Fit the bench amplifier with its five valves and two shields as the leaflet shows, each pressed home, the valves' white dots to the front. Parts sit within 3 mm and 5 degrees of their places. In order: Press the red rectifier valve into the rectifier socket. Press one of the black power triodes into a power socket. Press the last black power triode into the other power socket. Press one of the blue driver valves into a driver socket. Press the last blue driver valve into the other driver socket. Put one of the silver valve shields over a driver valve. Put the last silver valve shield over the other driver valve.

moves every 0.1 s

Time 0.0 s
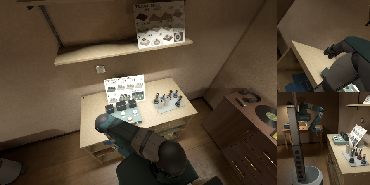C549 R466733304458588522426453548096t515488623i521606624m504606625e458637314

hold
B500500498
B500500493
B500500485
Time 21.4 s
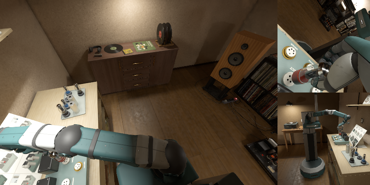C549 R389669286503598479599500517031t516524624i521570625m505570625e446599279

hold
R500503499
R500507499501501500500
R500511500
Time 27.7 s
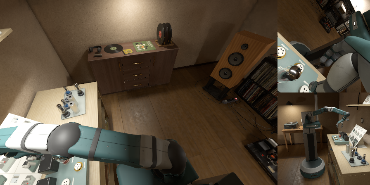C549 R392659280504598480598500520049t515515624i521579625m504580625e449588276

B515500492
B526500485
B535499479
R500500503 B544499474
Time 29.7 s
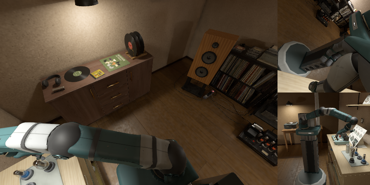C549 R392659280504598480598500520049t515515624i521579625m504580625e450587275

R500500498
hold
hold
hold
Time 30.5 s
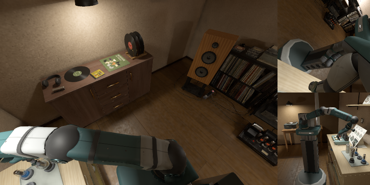C549 R389659273501596472593509535049t515515624i521579625m504580625e450587273

R491500477483470514500
R492500482482467516500
R492500484484465516500
R491501484486465516500
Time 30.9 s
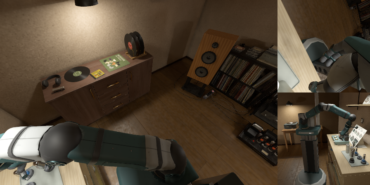C549 R385660264501586449560541569049t515515624i521579625m504580625e454576270

R491501483488464516500
R491500483490463515500
R491499482492462515500
R491499481493462515500
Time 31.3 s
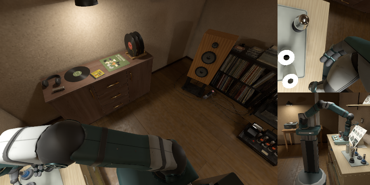C549 R381660256514579440506559580049t515515624i521579625m504580625e459569268

R491499481495462515500
R491499481497462516500
R492499481499462516500
R492498480501461515500
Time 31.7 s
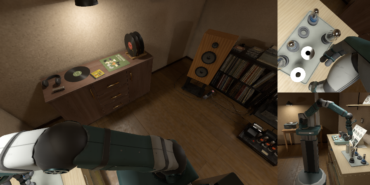C549 R378659248528582451448557564049t515515624i521579625m504580625e462565265

R492498479503462515500
R493498479504462516500
R494498479506463516500
R495498478507463516500
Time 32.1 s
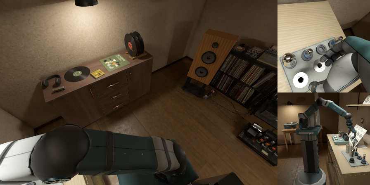C549 R375659240530592475411537526049t515515624i521579625m504580625e464563261

R495499478509464517500
R496499478510464517500
R497499478512464517500
R496499476513465518500
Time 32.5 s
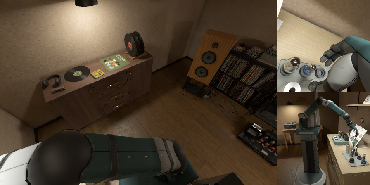C549 R372659232511599503403512478050t515515624i521579625m504580625e468560257

R495500473513468518500
R494501474510476513500
R494501476507484508500
R496500484504491505500
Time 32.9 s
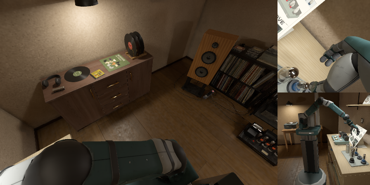C549 R368659222491598517415501448050t515515624i521579625m504580625e469560253

R498499492501496503500
R500499497500499501500
hold
hold
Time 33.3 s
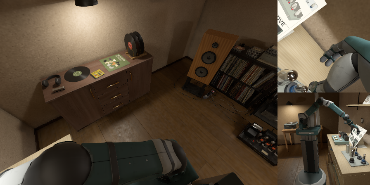C549 R368659221489598517416500446050t515515624i521579625m504580625e468561252

hold
R501518498499502499500
R502535497498503498500
R501539497497504498500
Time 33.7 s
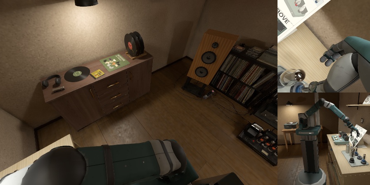C549 R369668220491598516414501449050t515515624i521579625m504580625e466564251

R501533497497503499500
R502521498
R501510499499501500500
R500503500
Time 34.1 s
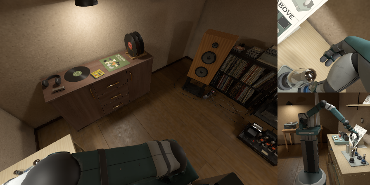C549 R369676219492599514413500451050t515515624i521579625m504580625e462569250

hold
hold
hold
hold
R500505500
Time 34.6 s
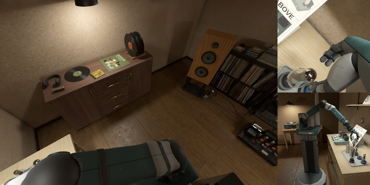C549 R369677219492599514413500451050t515515624i521579625m504580625e462569250

R500511501
R500517501
R500520500
R500518500500500500500
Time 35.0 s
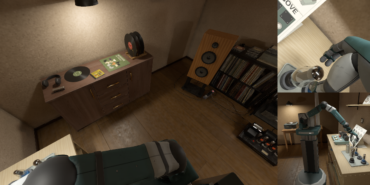C549 R369684219492599514413500452050t515515624i521579625m504580625e460573249

R501515500t500506500i500495500m500496500
R501510500
R501508500i500495500m500496500
Rt500504500i500495500m500496501
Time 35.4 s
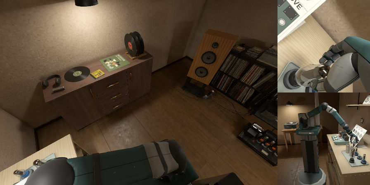C549 R369688219493599514413500452039t516520624i521574625m504575625e458576248

R500501500i500495500m500496501
Rt500503500i500495500m500496500
Rt500503500i500495500m500495500
Rt500499500i500501500m500495500
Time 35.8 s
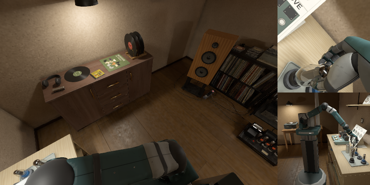C549 R369688219492599514413500452033t515522624i521570626m504570625e458576248

Ri500501500m500495500
Rt500501500i500498500m499500500
Rt500512498i500492498m500498499
Rt501519496i500488497m500496498
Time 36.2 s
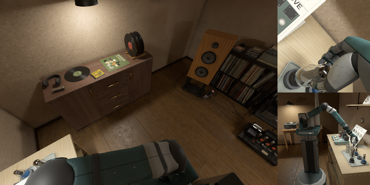C549 R369688219492599514413500451031t515522624i521569625m504569625e458576248

Rt501515497i500490498
R500498500t502516496i499489497m500495498
R500491500
R500481501
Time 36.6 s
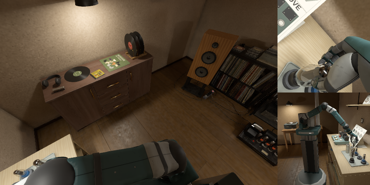C549 R369686219493599514413500452030t515523624i521568625m504568625e459575249

R501465503499502498500
R502452506497506496500t501517496i500488497
R502445515493515492500t502519495i500487496m500494498
R504446525490525487500t502522494i499485496
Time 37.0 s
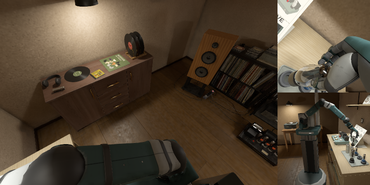C549 R370666223503600507406505466030t515523624i522568625m504568625e465565252

R506455532488532483500t502523494m501493498
R507467536488535482500
R508477539489537483500
R510483541490538484500
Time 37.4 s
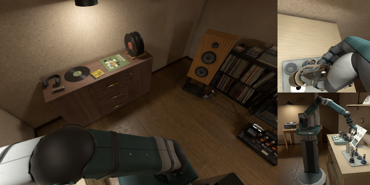C549 R374653237524595481405527514029t515524624i521568625m504568625e469558259

R511488543491538485500
R511492544492539485500
R512496544493539485500
R513498544494539485500
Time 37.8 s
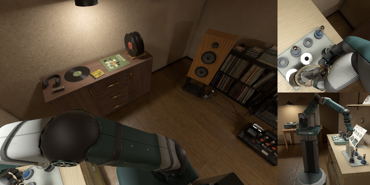C549 R380649254525586456434549557029t515524624i521568625m504568625e470557267

R514500543495540486500
R515502543497540486500
R516503542498540486500
R515504541499540486500
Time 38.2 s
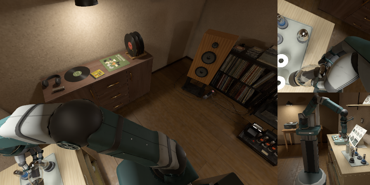C549 R385650271510580441488560579029t515524624i521568625m504568625e470557274

R515505540500540486500
R516506539501539486500
R516507539503539485500
R515506538504539485500
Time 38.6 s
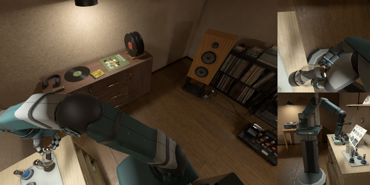C549 R391652289492581442545555570029t515524624i521568625m504568625e468559281

R515506537505539484500
R515505537507539484500
R515505536508538483500
R514505536509537483500
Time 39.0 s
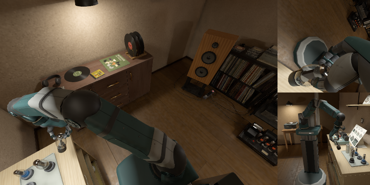C549 R398654305483590459588532535029t515524624i521568625m504568625e464566289

R513506537510536482500
R514506540511536482500
R516507546510534483500
R517507550509530485500
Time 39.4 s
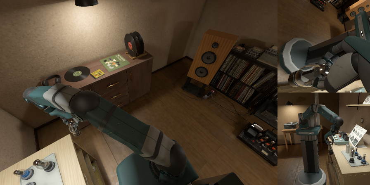C549 R405657326492598480599506488029t515524624i521568625m504568625e459578299

R515507545505522490500
R511506533503513495500
R506503516
R502501504
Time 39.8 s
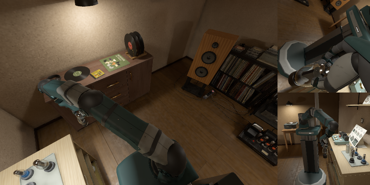C549 R409659338496599485596500471029t515524624i521568625m504568625e459587308

hold
hold
hold
R500499499500500500500
B499500502
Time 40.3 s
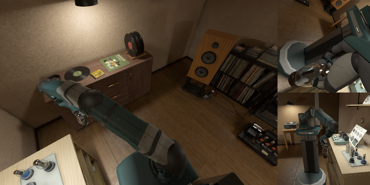C549 R409659337496599485596500471029t515524624i521568625m504568625e459587308

B493500505
B486500509
B478500513
B471500518
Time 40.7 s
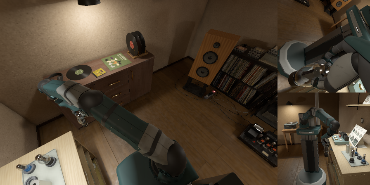C549 R409659337496599485596500471029t515524624i521568625m504568625e459587308

B464499522
B457499527
R500499498 B451499529
B446498532
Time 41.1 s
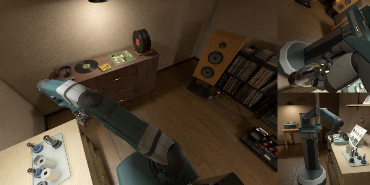C549 R409659337496599485596500471029t515524624i521568625m504568625e459587308

B442498536
B437498537
B434498539
R501499499 B431497541
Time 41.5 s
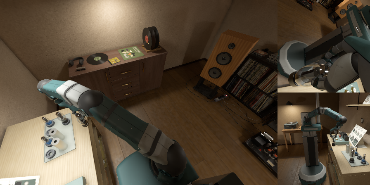C549 R409659337496599485596500471029t515524624i521568625m504568625e459587308

B429497543
B428497542
B427497543
R501499500 B429497542
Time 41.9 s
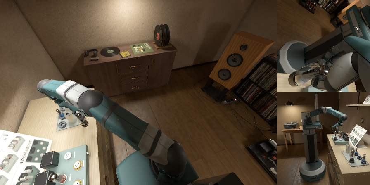C549 R409659337496599485596500471029t515524624i521568625m504568625e459587309

B430497542
B432497540
B435497538
B439498535
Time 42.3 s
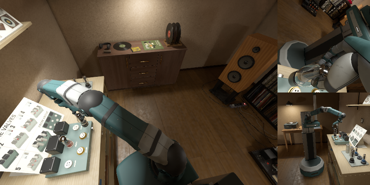C549 R408659337496599485596500471029t515524624i521568625m504568625e459587309

B443498532
B448498531
B454498528
B460499523
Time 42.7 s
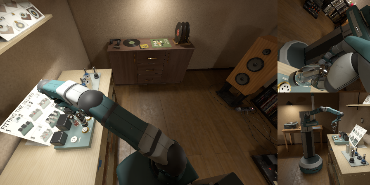C549 R408659337496599485596500471029t515524624i521568625m504568625e459587309

B466499518
R501500503 B474499515
B481499511
B489500506
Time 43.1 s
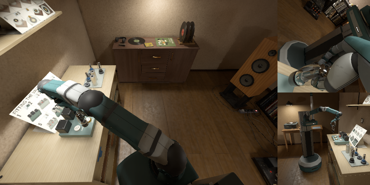C549 R409659338496599485596500471029t515524624i521568625m504568625e459587309

B497500504
B511500513
R500500501 B527500528
R499501501 B539501542
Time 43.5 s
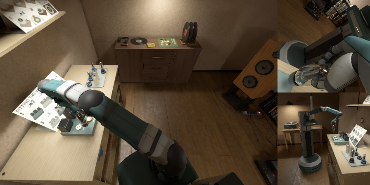C549 R408659338495599485596500471029t515524624i521568625m504568625e458587309

R498501501 B543502547
B537501540
B522501523
hold
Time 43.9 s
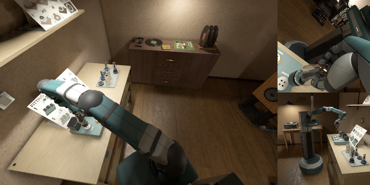C549 R409659337496599485596499471029t515524624i521568625m504568625e460587307

R503498498
hold
hold
hold
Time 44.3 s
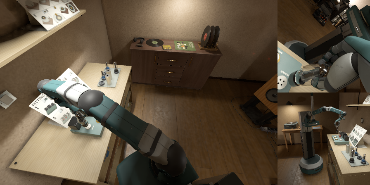C549 R409659337496599485596500471029t515524624i521568625m504568625e459587308

hold
hold
hold
hold
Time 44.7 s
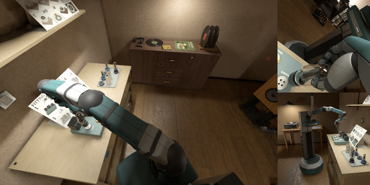C549 R409659337496599485596500471029t515524624i521568625m504568625e459587308

hold
R498506505
R495512509500501500500
R495511509
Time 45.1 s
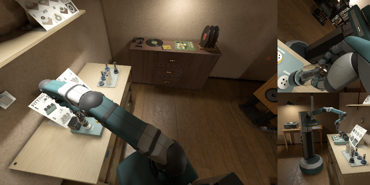C549 R408662339496599485596500470029t515524624i521568625m504568625e458591310

R497506505
hold
R500501500
hold
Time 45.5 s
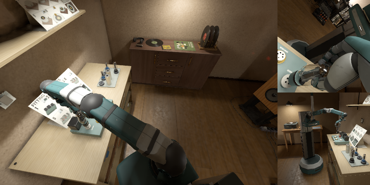C549 R407663341496599485595500470029t515524624i521568625m504568625e457595311

hold
hold
R500503500
R500507500501501500500
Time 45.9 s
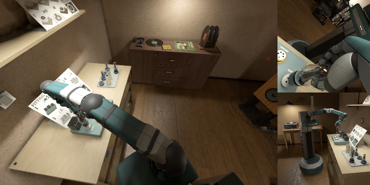C549 R407665341496599485595500470029t515524624i521568625m504568625e457595311

R500511500
R501513500t503522493
R501511500500500501500
R500508500
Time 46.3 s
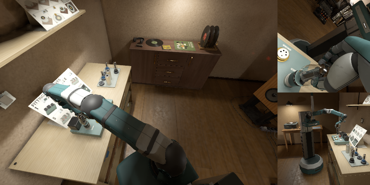C549 R407670341495599486595501469029t516524624i521569625m504568625e457596311

R500506500
R500506500
R500505500
R500504500500500500500
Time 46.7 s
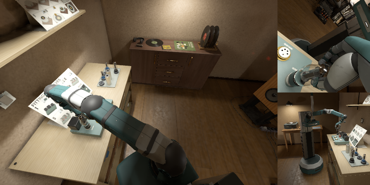C549 R407672341495599486595501469029t516524624i521569625m504568625e457597311

hold
hold
hold
R500505501
R500508501
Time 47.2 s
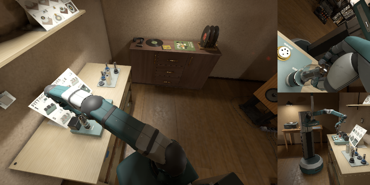C549 R407672341495599486595501469029t516524624i521569625m504568625e456598311

R500509501
R500510500
R500511500
R500512500
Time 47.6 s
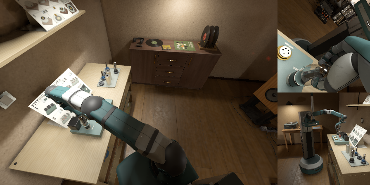C549 R406674341495599486595501469029t515524624i521568625m504568625e456599311

R500512501
hold
R500505501
R500501501
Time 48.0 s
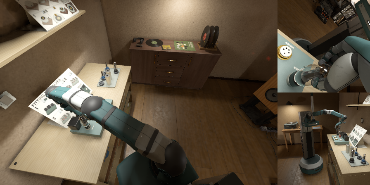C549 R406674341495599486595501469029t515524624i521568625m504568625e456599312

R500499500
R500498500
hold
Rt501522494
R500501501
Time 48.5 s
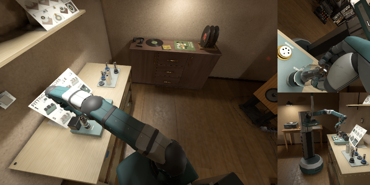C549 R407674341495599486595500469030t516524624i521568625m504568625e456598311

R500503501
hold
R500503500
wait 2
R500500500
